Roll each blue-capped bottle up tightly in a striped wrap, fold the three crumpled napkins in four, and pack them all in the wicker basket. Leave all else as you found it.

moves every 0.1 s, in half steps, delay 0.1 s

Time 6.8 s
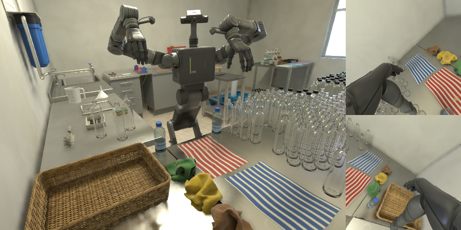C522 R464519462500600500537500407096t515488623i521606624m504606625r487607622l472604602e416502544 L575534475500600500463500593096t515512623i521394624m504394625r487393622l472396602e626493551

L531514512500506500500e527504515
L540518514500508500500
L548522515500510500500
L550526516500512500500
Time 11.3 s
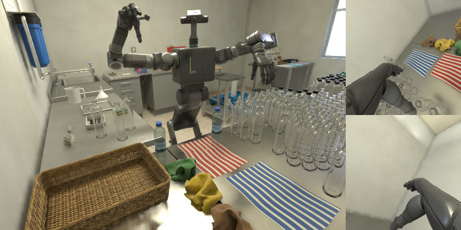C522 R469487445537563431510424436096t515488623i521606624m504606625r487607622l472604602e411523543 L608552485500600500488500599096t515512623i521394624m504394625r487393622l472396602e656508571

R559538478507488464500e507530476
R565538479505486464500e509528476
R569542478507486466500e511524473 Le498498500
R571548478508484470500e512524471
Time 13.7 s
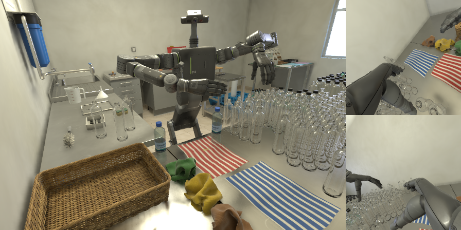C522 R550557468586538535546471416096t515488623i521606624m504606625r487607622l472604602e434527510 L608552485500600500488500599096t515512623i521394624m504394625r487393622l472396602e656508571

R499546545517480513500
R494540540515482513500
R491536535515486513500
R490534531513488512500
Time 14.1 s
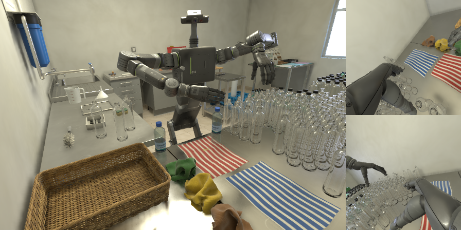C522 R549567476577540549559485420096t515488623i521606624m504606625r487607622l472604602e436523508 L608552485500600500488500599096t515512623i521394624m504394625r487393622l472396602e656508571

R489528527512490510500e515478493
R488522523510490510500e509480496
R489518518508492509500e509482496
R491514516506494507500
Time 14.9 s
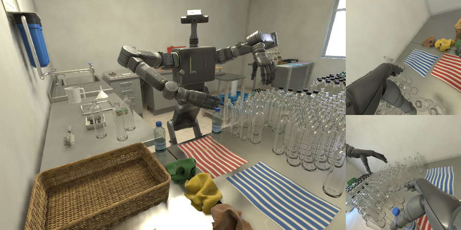C522 R545574483568541561567500425096t515488623i521606624m504606625r487607622l472604602e439518507 L608552485500600500488500599096t515512623i521394624m504394625r487393622l472396602e656507571

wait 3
R501496504
hold
R501496504
hold
hold
R503510504
R503526504e497528496
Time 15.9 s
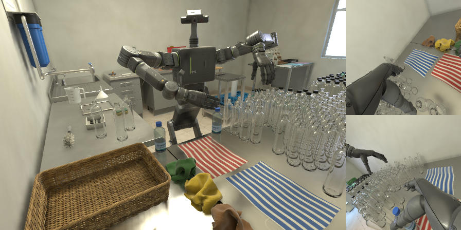C522 R545574484568541561567500425096t515488623i521606624m504606625r487607622l472604602e439518507 L608552485500600500488500599096t515512623i521394624m504394625r487393622l472396602e656507571

R503546504e495552495
R503558504e495562495
R506570507e502564491 Le500498500
R509578513e512564489
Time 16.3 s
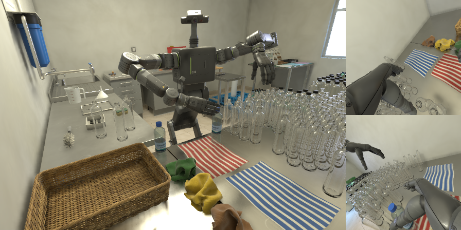C522 R546584484568541561567500425096t515488623i521606624m504606625r487607622l472604602e439526506 L608552485500600500488500599096t515512623i521394624m504394625r487393622l472396602e656508571

R513580514
R516580517
R520578520
R523576522
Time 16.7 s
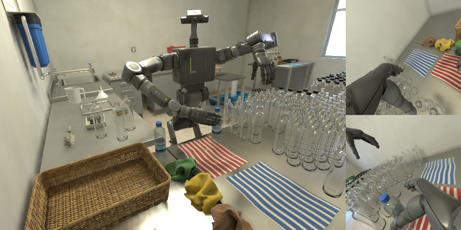C522 R549601487568541561567500426096t515488623i521606624m504606625r487607622l472604602e442538504 L608552485500600500488500599096t515512623i521394624m504394625r487393622l472396602e656507571

R530570529
R535564534
R540554537
R538544537
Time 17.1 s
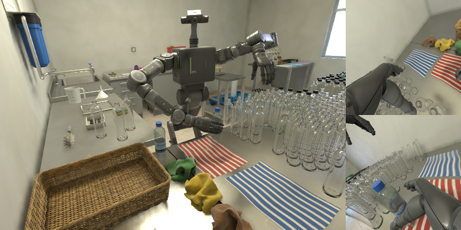C522 R555615492568541561567500426096t515488623i521606624m504606625r487607622l472604602e447550503 L608552485500600500488500599096t515512623i521394624m504394625r487393622l472396602e656507571

R533532530
R523522522
R513510514
hold
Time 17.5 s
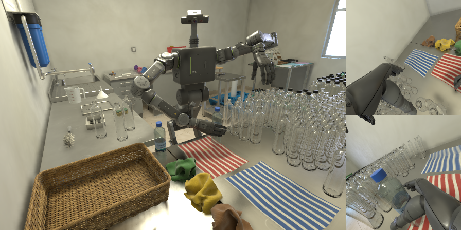C522 R561622497568541561567500425096t515488623i521606624m504606625r487607622l472604602e451558503 L609552485500600500488500599096t515512623i521394624m504394625r487393622l472396602e656507571

hold
R500498502
hold
Rt500505501i500495501m500495500r500495500l500497502
hold
Rt500504501i500495501m500495500r500495500l500497502
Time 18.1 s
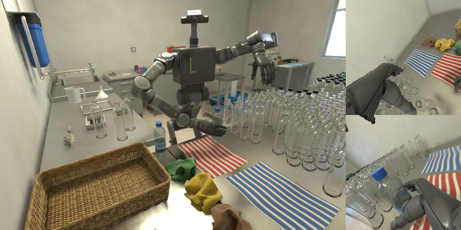C522 R561622498568541561567500425096t515491624i521602625m504604625r488604622l472603603e451559503 L609552485500600500488500599096t515512623i521394624m504394625r487393622l472396602e656507571

Rt500506500i500494500m500495500r500495500l500496502
Rt500506500m500495500r500495500
Rt500505500i500496500m500495500r500495500l500497501
Rt500505500i500495500m500495500r500495500
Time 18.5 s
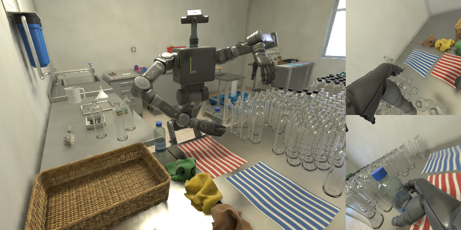C522 R561622498568541561567500425083t515498624i521595625m504597625r488597622l472598606e451559503 L609552485500600500488500599096t515512623i521394624m504394625r487393622l472396602e656507571

Rt500506500i500495500m500495500r500495500l501500500
Ri500496500m500495500r500495500l500496502
Rt500505500i500495500m500495500r500495500l500491504
Rt500505500i500495500m500495500r500495500l500487503
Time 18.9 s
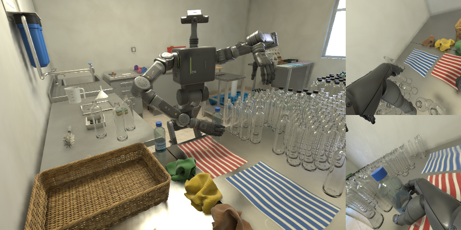C522 R561622498568541561567500425072t515504624i521590625m504591625r488591622l472595607e451559503 L609552485500600500488500599096t515512623i521394624m504394625r487393622l472396602e656507571

Rt500505500i500496500m500495500r500495500l501491501
Rt500505500i500495500m500495500r500495500
Rt500504500i500495500m500495500r500495500l500496500
Rt500504500i500495500m500495500r500495500l500494500
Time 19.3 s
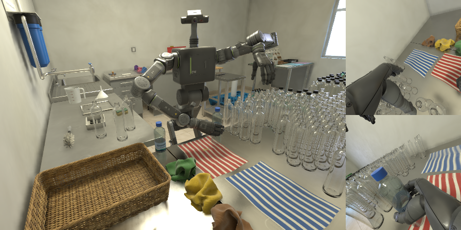C522 R561622498568541561567500425059t515510624i521583625m504585625r488584622l473584609e451559503 L609552485500600500488500599096t515512623i521394624m504394625r487393622l472396602e656507571

Rt500504500i500495500m500495500r500495500l500494500
Rt500499500i500495500m500495500r500495500l500495500
Rt500504500i500498500m500499500r500495500l500499500
Rt501514498i500495499m500498499r500499500
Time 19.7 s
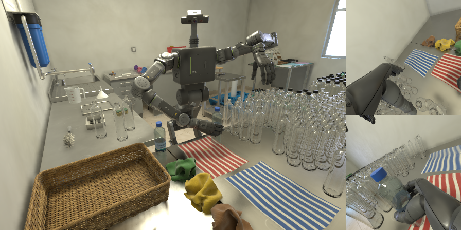C522 R561622498568541561566500425054t515510624i521579626m504580625r488579622l473577609e451559503 L609552485500600500488500599096t515512623i521394624m504394625r487393622l472396602e656507571

Rt501524497i500492499m500497499r500498500
Rt501524496i500490498m500495499
Rt501524496i500487498m500492499
R500498502m500491499r500496499l500498500
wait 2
R500484500
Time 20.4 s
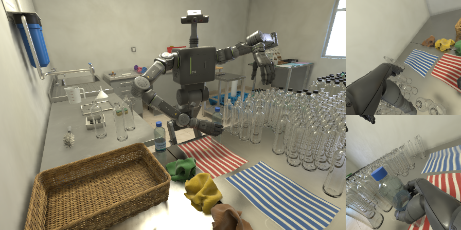C522 R561622497568541561566500425051t515514624i521579625m504580625r487580621l473575609e451559503 L609552485500600500488500599096t515512623i521394624m504394625r487393622l472396602e656507571

R500468498
R498458492495500505500
R496458491490500510500
R494464489485498517500
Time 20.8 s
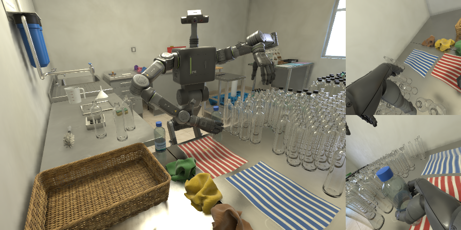C522 R561617496567544560566500425050t513514624i521578625m504580626r487580621l473575609e450556502 L609552485500600500488500599096t515512623i521394624m504394625r487393622l472396602e656507571

R496472491482498520500t505524496
R498480490478498523500
R498486492478500523500
R498488492480500522500
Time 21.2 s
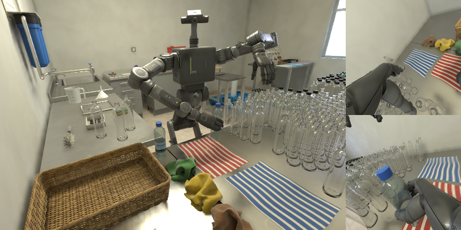C522 R560614494559560554567500426050t515514624i521578625m504580626r487579621l473575609e450545500 L608552485500600500488500599096t515512623i521394624m504394625r487393622l472396602e656507571

R496490491480502524500
R496492489480504524500
R493494487480506524500
R493498487480506524500
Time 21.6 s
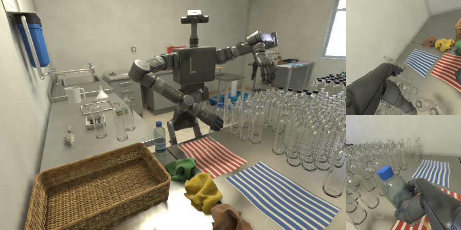C522 R558613491550575543565501424050t515514624i521578625m504580626r487579621l473575609e453536497 L609552485500600500488500599096t515512623i521394624m504394625r487393622l472396602e656507571

R491498486480508524500
R491500487480508522500
R491502486480508524500
R491504487482506524500
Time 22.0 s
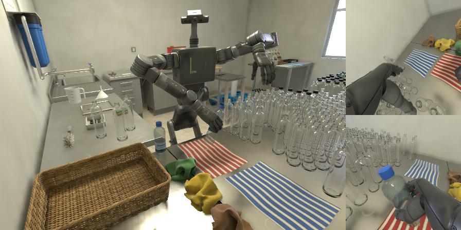C522 R556615487538587530561501421050t516514624i521578625m504580626r487579621l473575609e458529495 L609552485500600500488500599096t515512623i521394624m504394625r487393622l472396602e656507571

R493504485482506524500t501524496m501492498e527490492
R491506487480506524500e521502494
R489508488480506524500e521508494
R491506487480504524500e525510493
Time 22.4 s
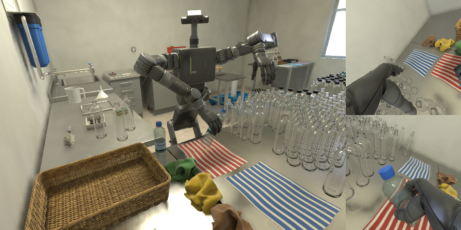C522 R554618484524596517557501418050t516514625i521578625m504580626r487578621l473575609e463527494 L609552485500600500488500599096t515512623i521394624m504394625r487393622l472396602e656508571

R491508487482504524500e525516495
R492506489483504526500e525512493
R490504490483506526500e525512493
R490504490483506526500e527518492 Le499506496
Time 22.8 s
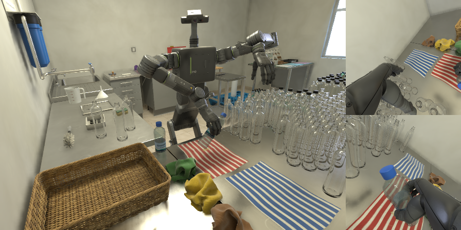C522 R552620480507600505555500416050t516514625i521578625m504580626r487578621l473575609e467529492 L608552485500600500488500599096t515512623i521394624m504394625r487393622l472396602e656507571

R490504490483506526500e529520494
R490504490485506526500t500524495i499487498
R490508490485504527500
R490508490485504527500
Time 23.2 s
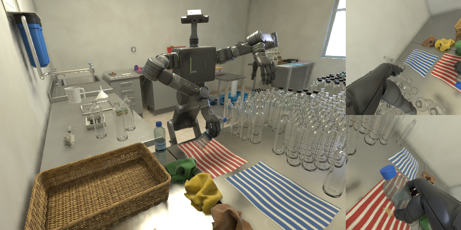C522 R549622478490599494551500414050t516514625i521578625m504580626r487578621l473575609e473533491 L609552485500600500488500599096t515512623i521394624m504394625r487393622l472396602e656508571

R490510490483506526500
R490516492483506526500e546522497
R490524492485506526500e541540500
R491540494490506520500t498524495r501498500e533544502
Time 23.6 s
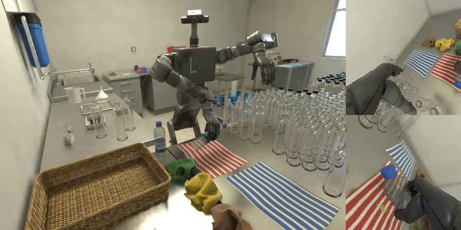C522 R546626475472595484548500412050t517514625i521579625m504580626r487578621l473575609e482535490 L609552485500600500488500599096t515512623i521394624m504394625r487393622l472396602e656508571

R493552497494504511500e531544504
R496552501e526538505
R500538502498500502500e517530505
R500516502e509514502
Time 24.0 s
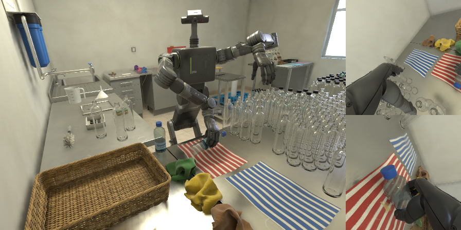C522 R545637474464592482545501411050t516514625i521579625m504580626r488578621l473575609e488544491 L609552485500600500488500599096t515512623i521394624m504394625r487393622l472396602e656508571

Re504506501
hold
hold
hold
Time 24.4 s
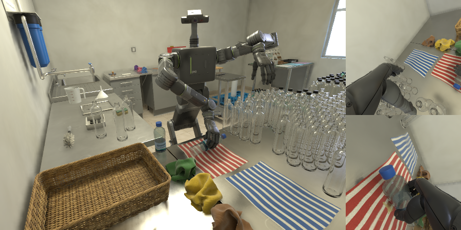C522 R545638474464591482545500411050t516514625i521579625m504580626r488578621l473575609e489546491 L609552485500600500488500599096t515512623i521394624m504394625r487393622l472396602e656508571

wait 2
R498494500
hold
R498494500
hold
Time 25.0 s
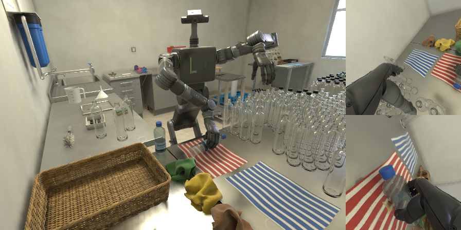C522 R545638474464591482545501411050t516514625i521579625m504580626r488578621l473575609e489546491 L609552485500600500488500599096t515512623i521394624m504394625r487393622l472396602e656508571

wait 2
R500496502
R500500502498500500500e498514502
R501504504498500502500e495522503
R499506504498500502500t497524495m500491497e497524505
R499506504498498502500
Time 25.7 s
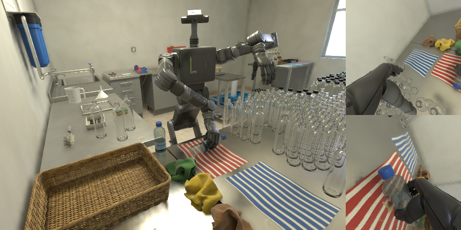C522 R545639474463591481545500411050t516514625i521579625m504580626r488578621l473575609e488548491 L609552485500600500488500599096t515512623i521394624m504394625r487393622l472396602e656508571

R499506504496500503500
R501508506497500505500
R501506506
R501504504
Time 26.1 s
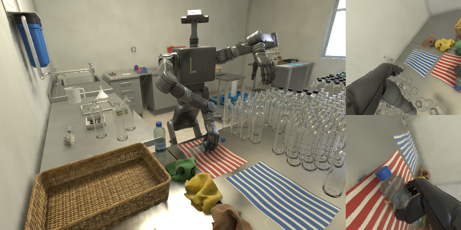C522 R544642474461590480545500411050t515514624i521579625m504580625r488579621l473575609e489551492 L609552485500600500488500599096t515512623i521394624m504394625r487393622l472396602e656508571

R501502504
R500500502500500500500
hold
R498496502t500524495
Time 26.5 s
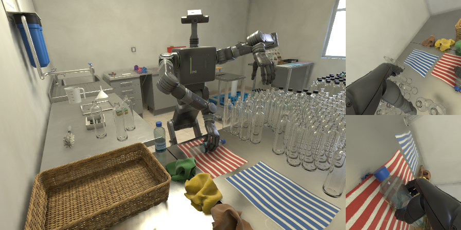C522 R545643474460589479546500411050t514514624i521578625m504580625r488579621l473575609e490552492 L609552485500600500488500599096t515512623i521394624m504394625r487393622l472396602e656508571

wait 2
R498500502500500500500t500512498i499494499m500496499r500499500
Rt500500501i500500501m500499500r500499500
Rt500499500i500501500m500501500r500501500l500501500
Rt500499500i500502500m500502500r500502500l500502500
